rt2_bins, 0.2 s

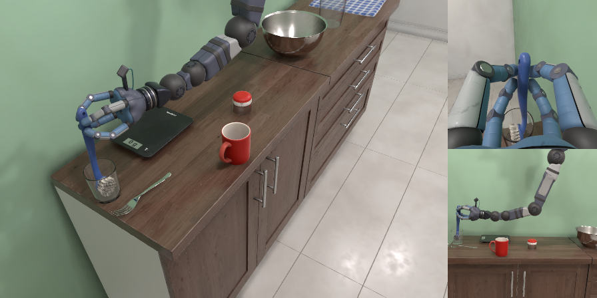R 608 -121 221, 98 -19 7, -9 -70 -71, 20, tips 0 -17 145, 17 4 144, 2 18 144, -17 -2 145. Base. Camera 981 545 735, -60 -45 -66, -57 82 -4

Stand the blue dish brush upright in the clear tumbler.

0 128 128 128 128 128 128 219 128 125 129 131 130 129 131 131 129 125 125 129 128 128 128
